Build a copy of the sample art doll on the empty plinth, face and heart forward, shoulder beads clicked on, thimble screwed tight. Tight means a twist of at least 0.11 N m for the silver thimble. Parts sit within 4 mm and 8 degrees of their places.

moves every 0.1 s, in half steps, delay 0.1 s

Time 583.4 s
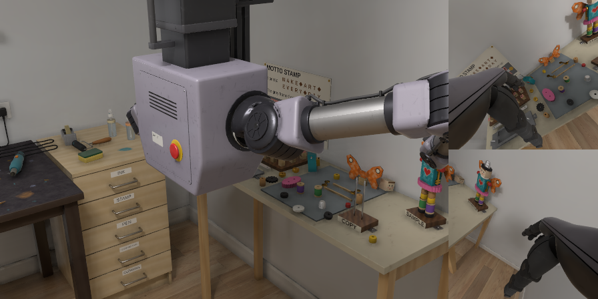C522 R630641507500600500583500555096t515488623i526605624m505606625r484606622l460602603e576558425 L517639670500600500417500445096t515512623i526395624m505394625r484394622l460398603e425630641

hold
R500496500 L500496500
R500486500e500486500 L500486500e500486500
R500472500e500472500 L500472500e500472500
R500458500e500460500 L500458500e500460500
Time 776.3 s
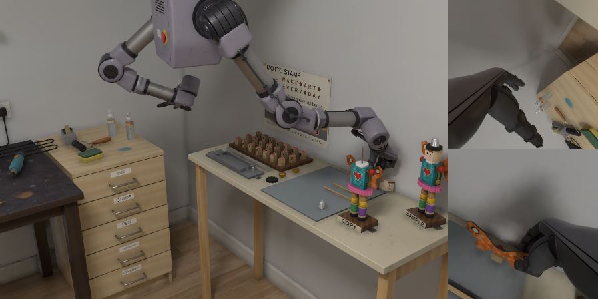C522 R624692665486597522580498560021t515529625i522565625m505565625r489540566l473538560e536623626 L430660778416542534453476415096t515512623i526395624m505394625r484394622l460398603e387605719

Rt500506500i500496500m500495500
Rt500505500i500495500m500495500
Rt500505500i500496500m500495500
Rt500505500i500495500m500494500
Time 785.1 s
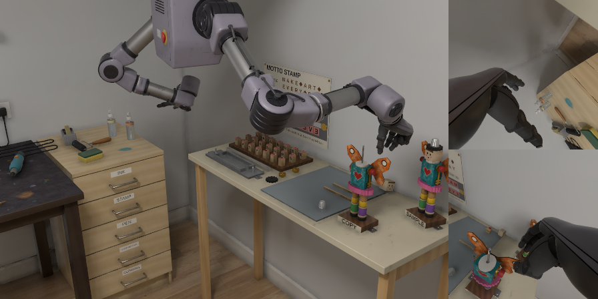C522 R608644598489596525577492563029t515525624i522569625m505568625r489540566l473538559e518597545 L430660778416542534453476415096t515512623i526395624m505394625r484394622l460398603e387605719

Rt500472501i503528501m500475467
Rt501469498i503528498m500483462
Rt501478496i502518496m500493467
Rt500489497m500498484
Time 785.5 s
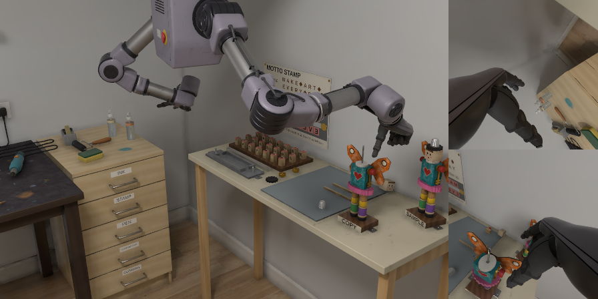C522 R608644598489596525577492563062t515495625i525600626m505544587r489540566l473538559e518597545 L430660778416542534453476415096t515512623i526395624m505394625r484394622l460398603e387605719

Rm500498493
Rm500500496
hold
hold
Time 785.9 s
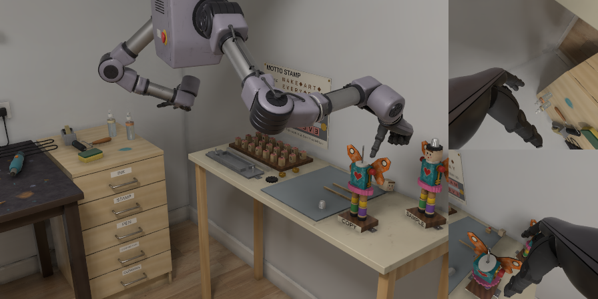C522 R608644598489596525577492563069t515488623i525601626m505543574r489540566l473538559e518597545 L430660778416542534453476415096t515512623i526395624m505394625r484394622l460398603e387605719

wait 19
R507492500497496494500t500505501i500502499
R516484500495492488500t500509502i500498500
R522482502492488482500t500511501i500496499
R525484501492486479500t500511500i500494499
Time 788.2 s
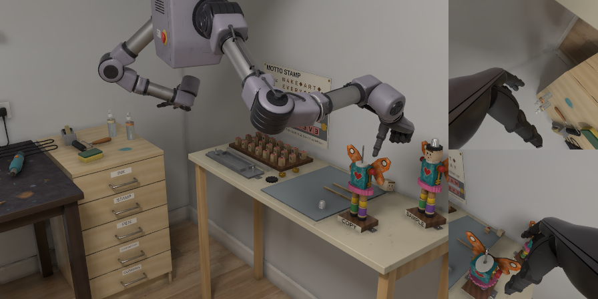C522 R610642598493597523574490566061t515494624i525597627m505543574r489540566l473538559e519597545 L430660778416542534453476415096t515512623i526395624m505394625r484394622l460398603e387605719

R524488503493486480500t500511495i499494499
R521490501495490485500t500511490i499493497
R512494500t500510487i499492493
R505498499499498497500t500510488i499491488
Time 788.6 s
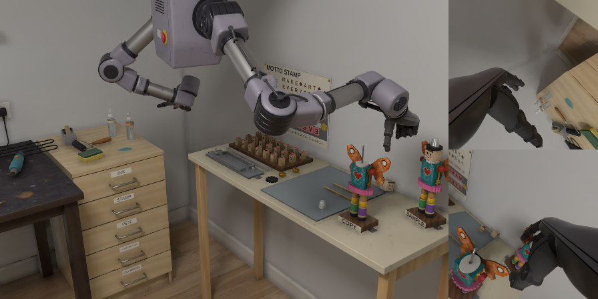C522 R615640598503598518567484572044t515508620i524590625m505543574r489540566l473538559e521598547 L430660779416542534453476415096t515512623i526395624m505394625r484394622l460398603e387605719

R500500500t500510493i499491487
Rt500510497i499491491
Ri499491496
Rt500503500
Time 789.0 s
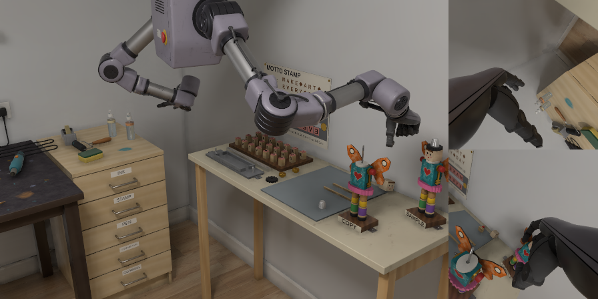C522 R615640598504598518566484573024t515521608i524576611m505543574r489540566l473538559e521598547 L430660778416542534453476415096t515512623i526395624m505394625r484394622l460398603e387605719

Rt501505499i500497498m500500499r500500499l500500499 B500494507
Rt500497500i500499500m500500501r500501500l500500501 B502481521
Rt500499500i500497500l500500501 B506464537
Rt500500499i500496500m500501500l500499500 B509452549
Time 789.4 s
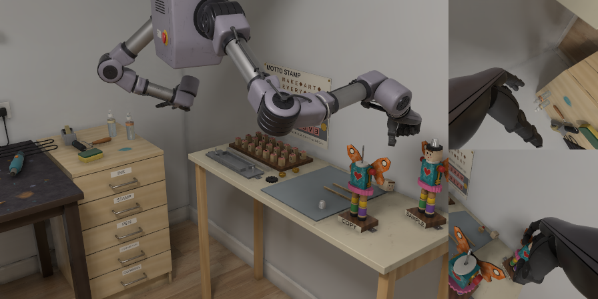C522 R618640600504598518564484575017t516525608i523570609m505543574r489540566l473538559e525598546 L428660775415542532456476414096t515512623i526395624m505394625r484394622l460398603e387605715

Rt501512496i499488495m500500497r500500497l500500497 B510445557
Rt500501500i500500501m500500499r500499500l500500499 B509445558
Ri500503502m500500501l500500501 B508451552
B506462539
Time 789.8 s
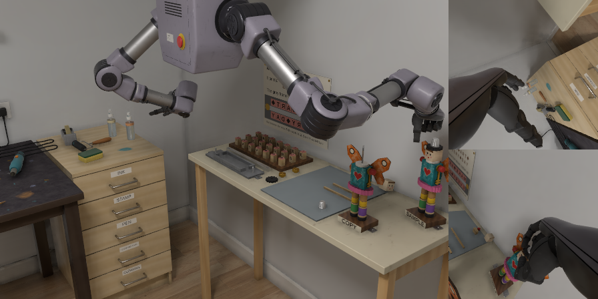C522 R639640606501598518551484585010t516529607i522564608m505544573r489540565l473537558e560599537 L422661746411543517471476407096t515512623i526395624m505394625r484394622l460398603e392605677

Rm500500501 B504477524
hold
hold
hold
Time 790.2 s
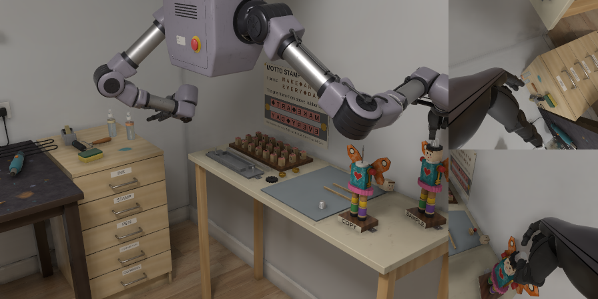C522 R646640609500598518545484588016t516525608i523568610m505544574r489540566l473537560e568598536 L421660736410542512477476406096t515512623i526395624m505394625r484394622l460398603e394605668

hold
hold
hold
R499472502
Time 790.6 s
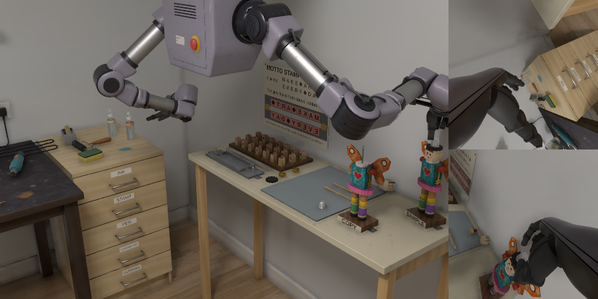C522 R646640609500598518546484587016t516525608i523568610m505544574r489540566l473537560e567598536 L421660737410542512476476406096t515512623i526395624m505394625r484394622l460398603e394605669

R497452510498498499500
R489478538496490495500
R478524568494480490500
R471558585492472486500
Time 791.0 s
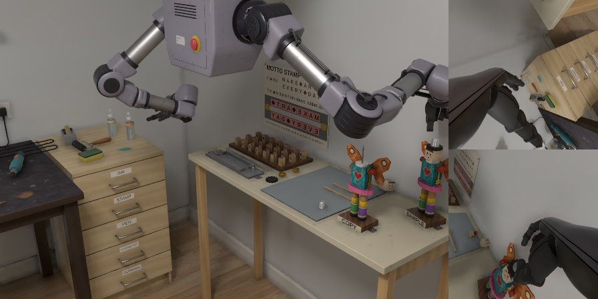C522 R644635614501599517541484590016t516525608i523568610m505544574r489540566l473537560e569598537 L421661736410542512476476406096t515512623i526395624m505394625r484394622l460398603e394605669

R473570582491470483500
R472576579492468482500
R472574574492468482500
R473570573493466480500
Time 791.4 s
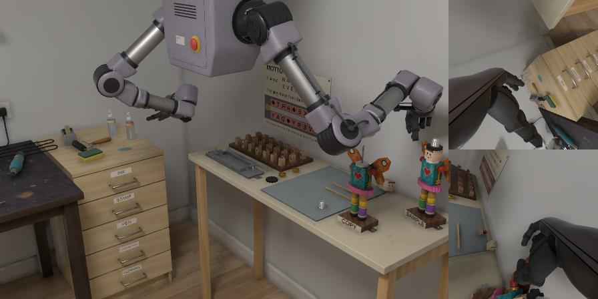C522 R639650631510599513518486597016t516525608i523568610m505544574r489540566l473537560e564619559 L421660737410542512476476406096t515512623i526395624m505394625r484394622l460398603e394605668

R473570573496466479500
R475566566496468479500
R475568566496466479500
R477566567499466478500
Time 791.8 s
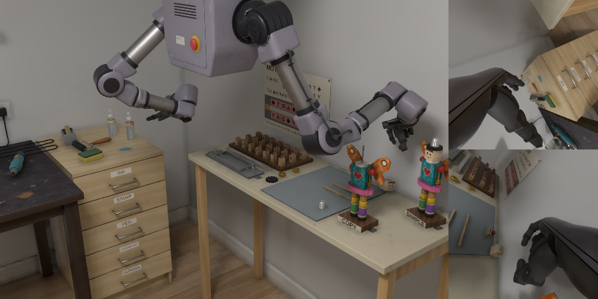C522 R634664646521597513493488599016t516525608i523568610m505544574r489540566l473537560e557628579 L421660737410542512476476406096t515512623i526395624m505394625r484394622l460398603e394605668

R478568566501468479500
R475570566502468480500
R474570568503468479500
R474572571505468480500
